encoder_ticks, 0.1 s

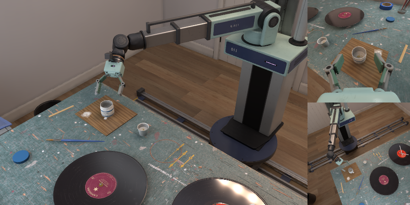R joints 26 90 129 129 56 -61 108, 864 -219 85, 75 43 -50, 50 -87 0, 82. Torso joints 613. Camera 1501 663 879, -56 -55 -62, -68 73 -3
2348,3068,129,129,2680,1353,3275,82,613

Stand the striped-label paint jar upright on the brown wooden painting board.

2359,3118,126,126,2663,1315,3315,82,613
